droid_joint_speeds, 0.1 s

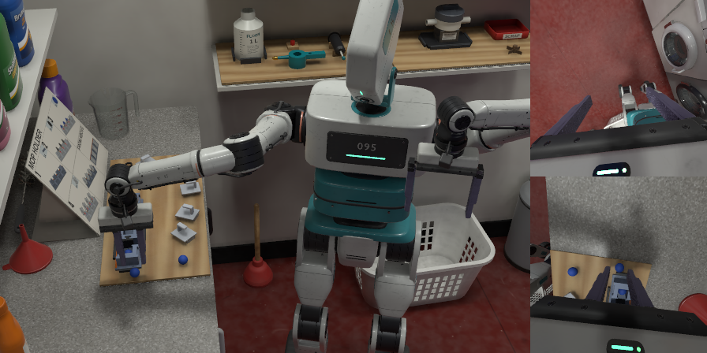R joints 110 3 106 81 68 77 83, 418 -562 76, 0 0 -100, 31 -95 0, 40. L joints 145 44 -106 113 -46 98 -114, 325 181 282, 0 0 -100, 0 -100 0, 128. Torso joints 383. Base. Camera 1597 22 1312, -78 -15 -61, -19 98 -1

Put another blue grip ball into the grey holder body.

[-0.11, 0.05, 0.08, -0.03, 0.08, -0.10, -0.01, 0.69, 0.00, 0.00, 0.00, 0.00, 0.00, 0.00, 0.00, 0.00, 0.000, 0.000, 0.000, 0.00]
